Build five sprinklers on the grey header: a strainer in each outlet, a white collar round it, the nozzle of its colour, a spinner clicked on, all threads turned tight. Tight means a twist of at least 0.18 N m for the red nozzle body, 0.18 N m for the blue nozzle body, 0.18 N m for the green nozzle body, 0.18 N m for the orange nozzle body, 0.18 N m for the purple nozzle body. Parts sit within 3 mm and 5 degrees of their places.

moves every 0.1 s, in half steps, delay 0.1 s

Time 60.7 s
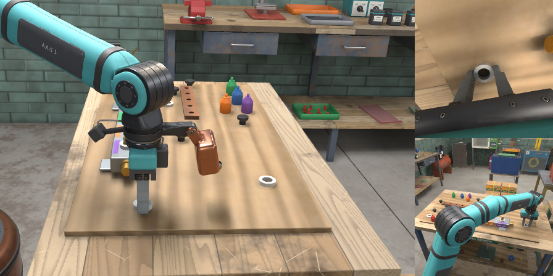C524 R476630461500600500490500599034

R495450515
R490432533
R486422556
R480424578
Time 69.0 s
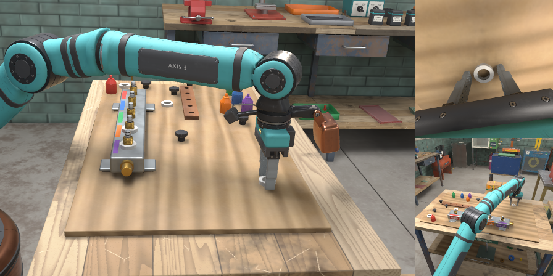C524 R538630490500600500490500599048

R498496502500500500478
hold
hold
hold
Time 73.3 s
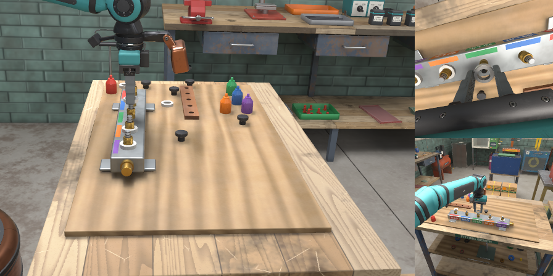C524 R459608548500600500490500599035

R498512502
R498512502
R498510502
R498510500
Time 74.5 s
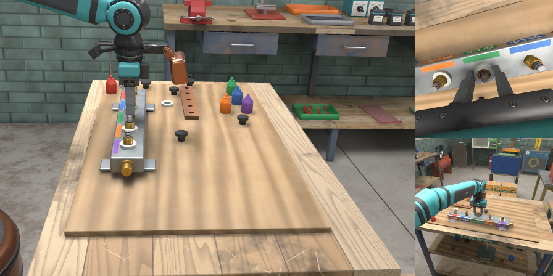C524 R459615548500600500490500599035

R498510502
R498512502
hold
R498504500
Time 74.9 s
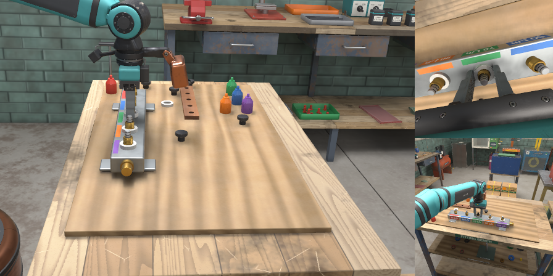C524 R459617548500600500490500599035

hold
hold
hold
R498498502500500500514
hold
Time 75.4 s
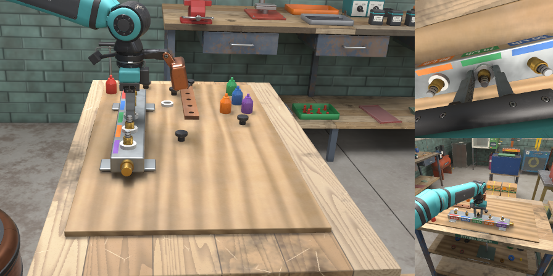C524 R459618548500600500490500599035

hold
hold
R498492500
R500476500
R500454502
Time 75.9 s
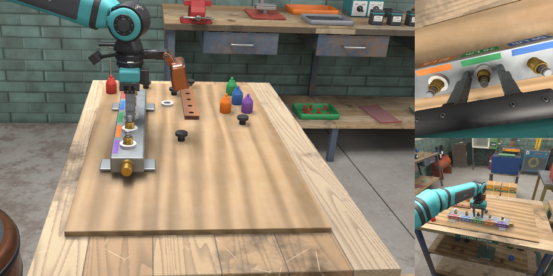C524 R459618548500600500490500599049

R501430508
R503410517
R508396532
R515396552
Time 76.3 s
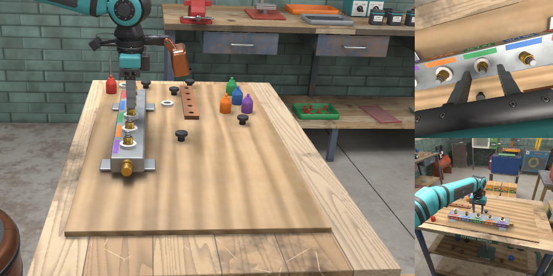C524 R460606550500600500490500599049

R523414575
R529440597
R533472610
R536498616
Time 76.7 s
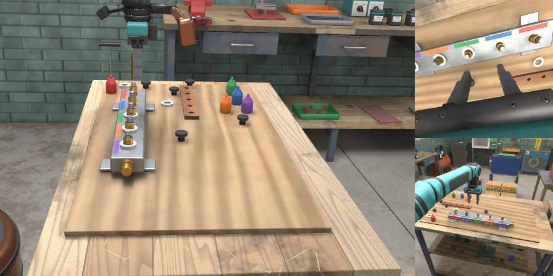C524 R464592563500600500490500599049

R534522616
R533540612
R532554605
R531566599
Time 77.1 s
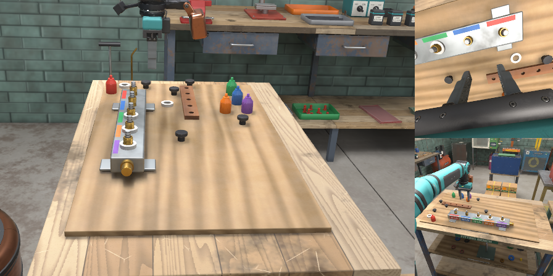C524 R470595581500600500490500599049

R528576592
R525584584
R520582569
R513578549
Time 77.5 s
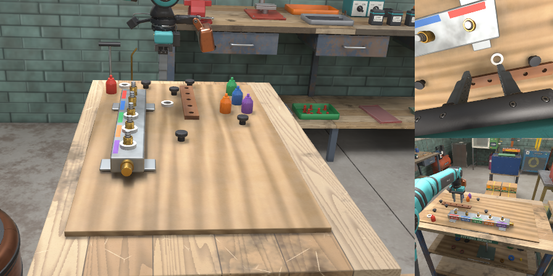C524 R476610599500600500490500599049

R507568530
R503554515
R501536506
R500520500
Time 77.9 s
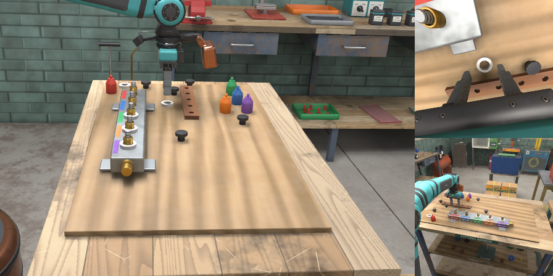C524 R478621605500600500490500599049

hold
hold
hold
hold
hold
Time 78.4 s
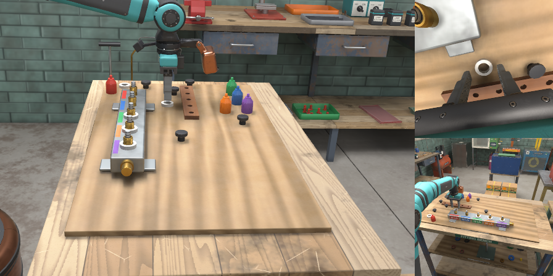C524 R478624605500600500490500599049

hold
hold
R498498498
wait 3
R498516500
R498532500
R498536500
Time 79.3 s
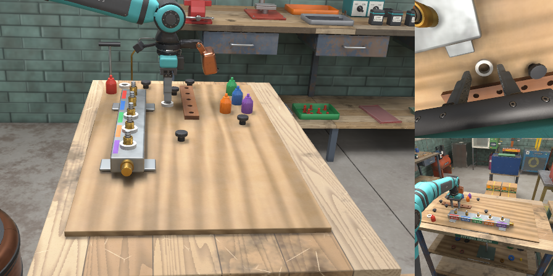C524 R478626605500600500490500599049

R498522500
R496508499
hold
hold
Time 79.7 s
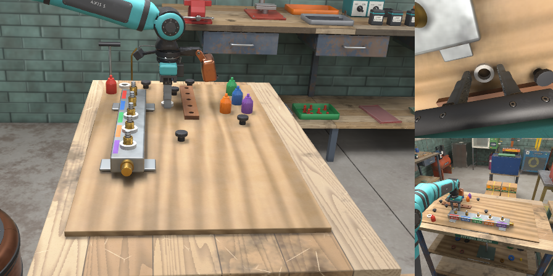C524 R478630605500600500490500599049

R498498500500500500478
hold
hold
hold
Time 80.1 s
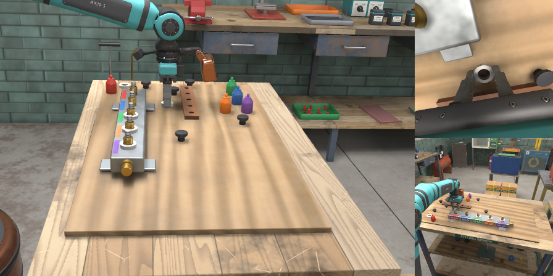C524 R478630605500600500490500599034

R498494498
R497480495
R494460489500500500504
R483438472
R470426452
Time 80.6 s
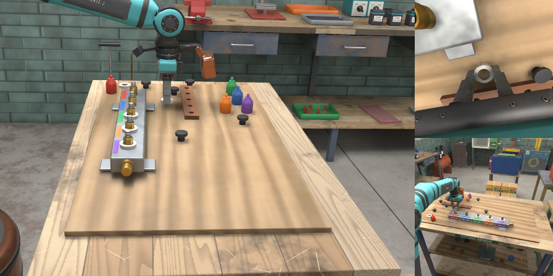C524 R477624603500600500490500599034

R456420429
R447420411
R441428402
R437436397
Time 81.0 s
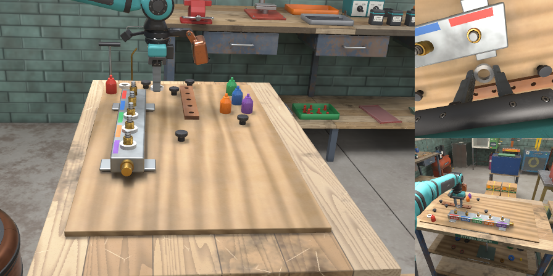C524 R470612591500600501490499599034

R441450402
R445466411
R458490431
R470510452
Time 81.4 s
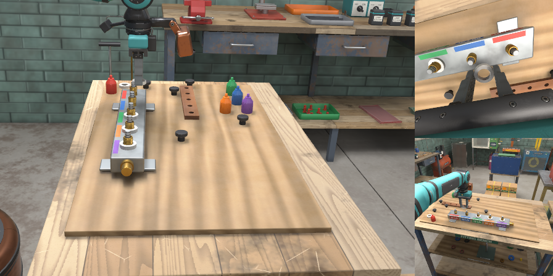C524 R460604574500600501490499599034

R484518475
R492518488
R496508497
hold
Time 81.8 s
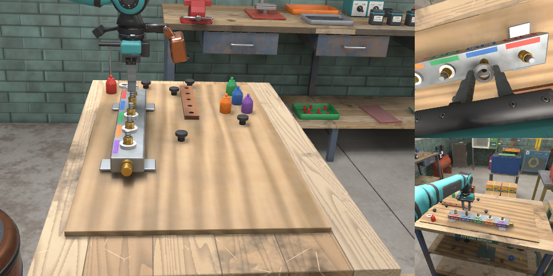C524 R457607570500600500490500599034

hold
hold
hold
hold
R498498502
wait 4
R498502502
R498508502
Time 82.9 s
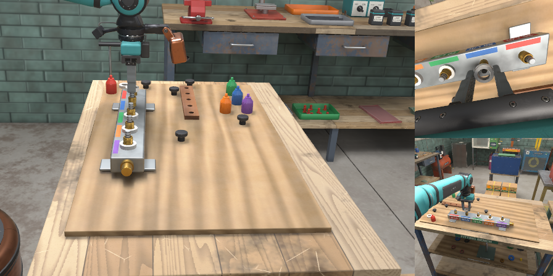C524 R457608570500600500490500599034

R498512502
R498512500
R498512500
R498512500
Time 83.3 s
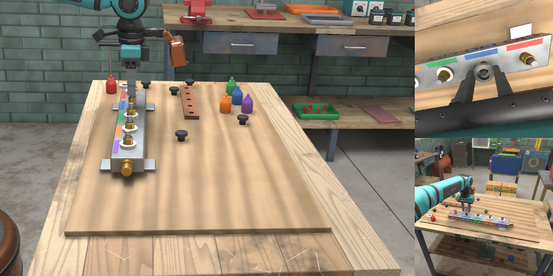C524 R457610570500600500490500599034

R498512500
R498512500
R498512500
R498512500
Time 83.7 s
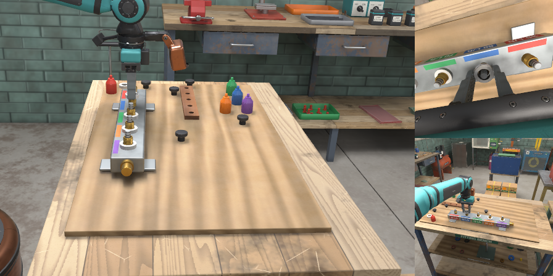C524 R457613570500600500490500599034

R498512502
R498510502
R498510500
R498512500
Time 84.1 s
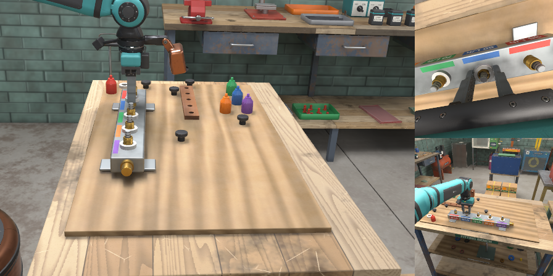C524 R457615570500600500490500599034

R498512500
R498512500
R498510500
hold
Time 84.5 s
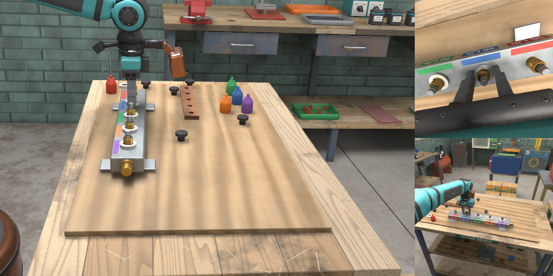C524 R457618570500600500490500599034

hold
hold
R500498502500500500515
hold
hold
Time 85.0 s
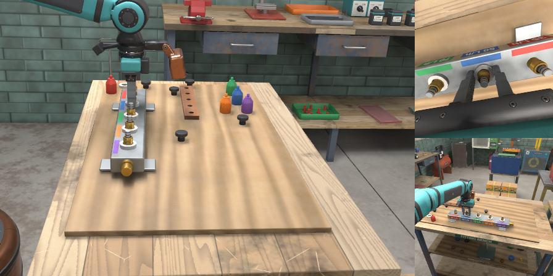C524 R457618570500600500490500599040

R498498500
R498494500
R498478500
R498456502
R497428508
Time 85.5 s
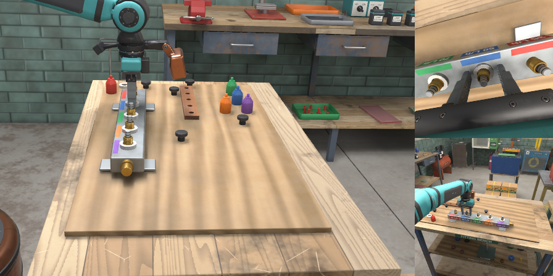C524 R457617570500600500490500599049

R492410519
R489400539
R485402560
R481418584
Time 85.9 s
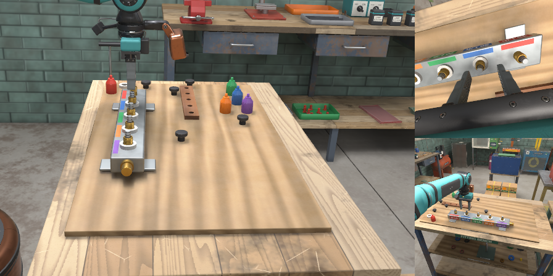C524 R456604573500600500490500599049

R476442601
R473470613
R470490619
R472510621
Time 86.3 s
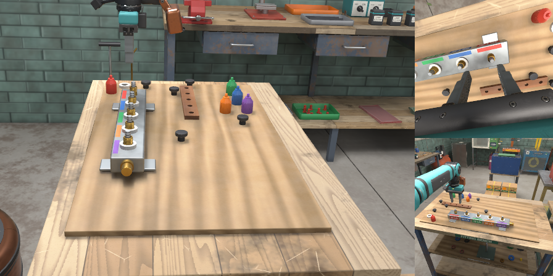C524 R452592592500600500490500599049

R472524619
R473534617
R473544613
R472552609
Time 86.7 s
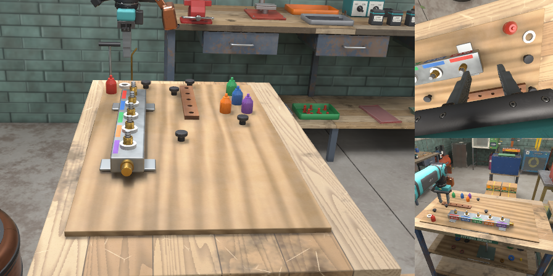C524 R448596613500600499490501599049

R475560605
R476566601
R477572593
R479572580
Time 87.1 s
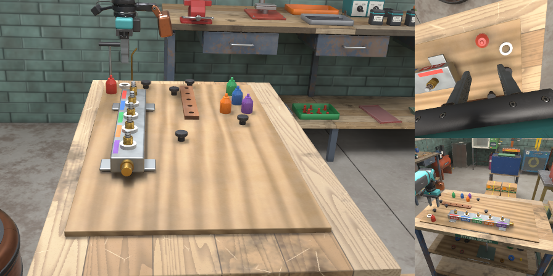C524 R444606630500600499490501599049

R483570560
R489562539
R494552521
R497534508
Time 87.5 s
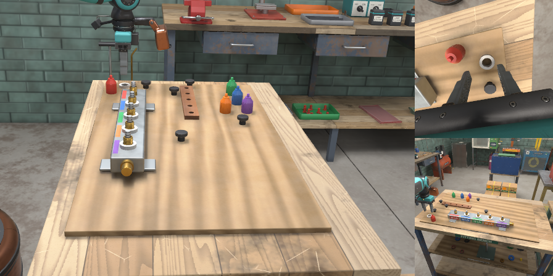C524 R441620643500600500490500599049

R498520502
hold
hold
hold
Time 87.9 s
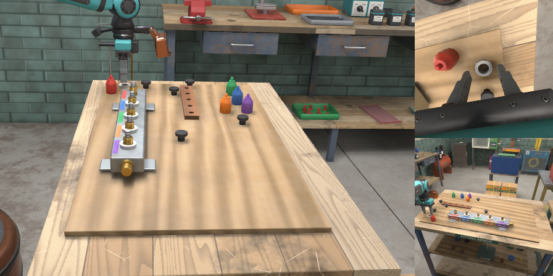C524 R441624643500600500490500599049

hold
hold
R498496498
R499496496
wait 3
R498516498
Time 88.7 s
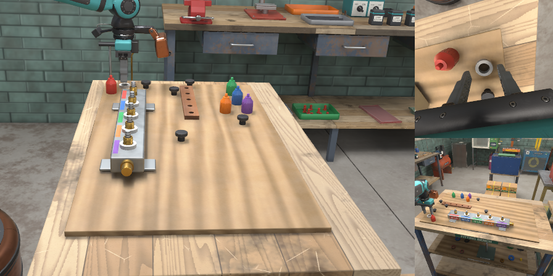C524 R441624643500600500490500599049

R498532498
R498536498
R498524498
hold
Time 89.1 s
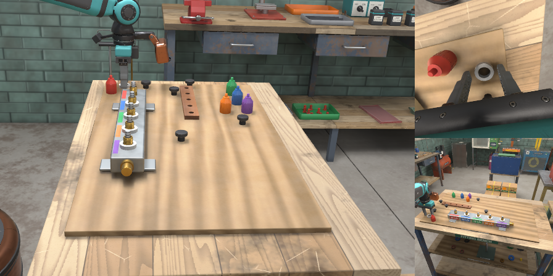C524 R441629643500600500490500599049

hold
hold
R498498498500500500478
hold
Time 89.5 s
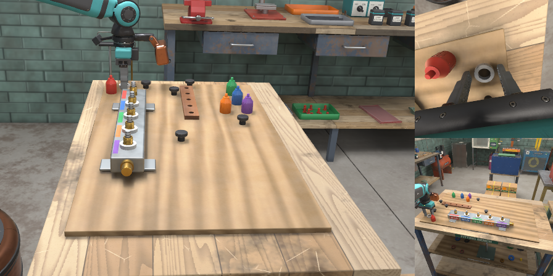C524 R441630643500600500490500599046

hold
hold
R498488498
R501470494
R504450478
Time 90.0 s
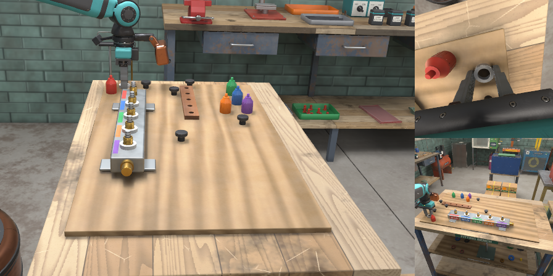C524 R441629643500600500490500599035

R510432455
R517424428
R523422405
R528430389
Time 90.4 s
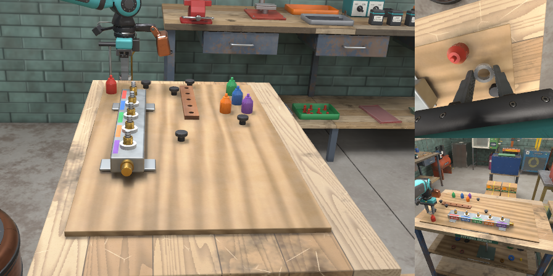C524 R443619637500600500490500599035

R530438381
R530446377
R531452375
R530462377
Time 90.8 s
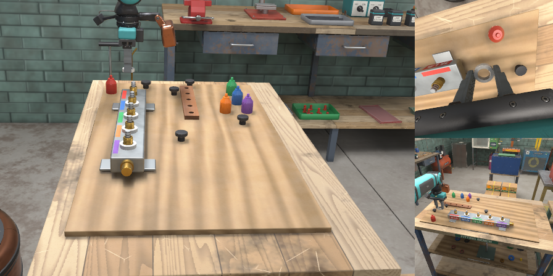C524 R448608617499600501490499599035

R529476387
R523494407
R516514434
R509524461
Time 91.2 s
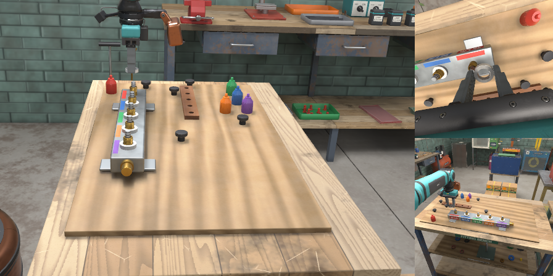C524 R453603597500600501490499599035

R503522482
R501512494
hold
R498500500
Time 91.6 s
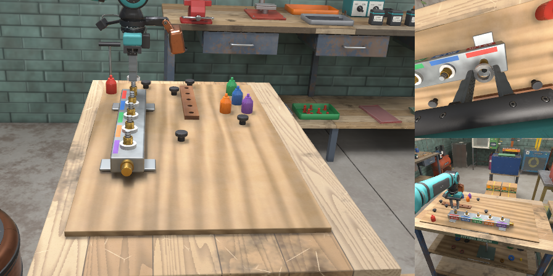C524 R455607592500600500490500599035

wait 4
R498500502
hold
hold
hold
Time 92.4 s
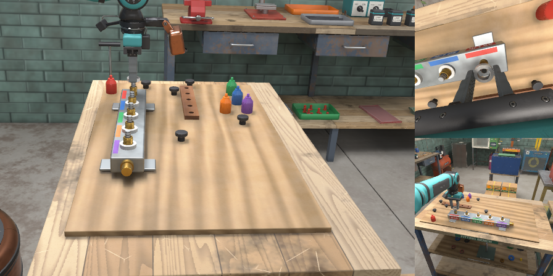C524 R455608592500600500490500599035

hold
R498502500
R496506499
R498510500
R498512500
R498512500
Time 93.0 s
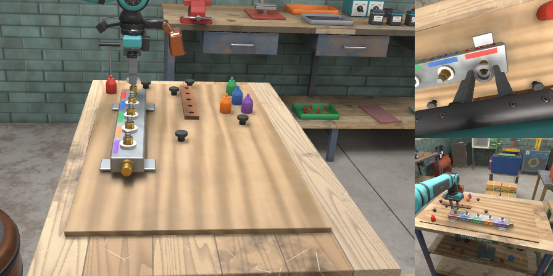C524 R455609592500600500490500599035

R498512500
R498510500
R498512500
R498512500
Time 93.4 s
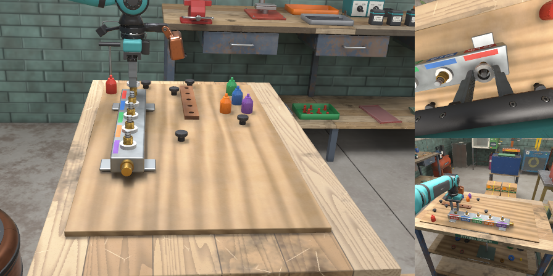C524 R455612592500600500490500599035

R498512500
R498512500
R498512500
R498512500
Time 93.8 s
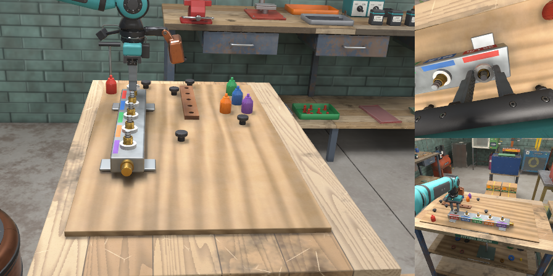C524 R455614592500600500490500599035

R498510500
R498510500
R498512500
R498512500
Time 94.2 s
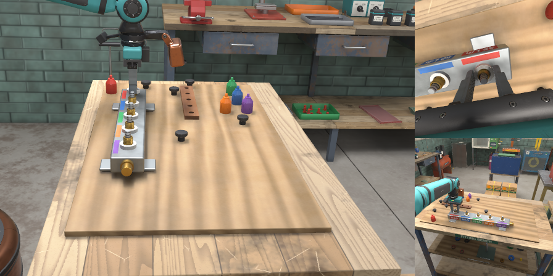C524 R455617592500600500490500599035

hold
hold
hold
hold
R498500500500500500514
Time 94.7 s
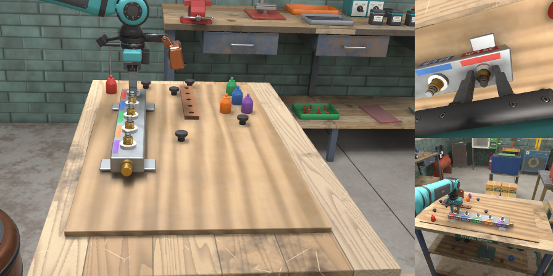C524 R455618592500600500490500599035

hold
hold
hold
R498492500
R498476500
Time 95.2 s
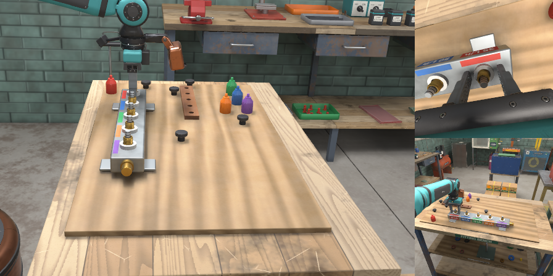C524 R455618592499600500490500599049

R498454500
R495428503
R492408511
R484396523
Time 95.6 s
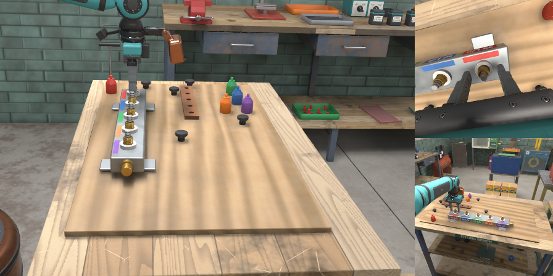C524 R455612592500600500490500599049

R474398540500500498496
R460418564
R447448582
R440490595
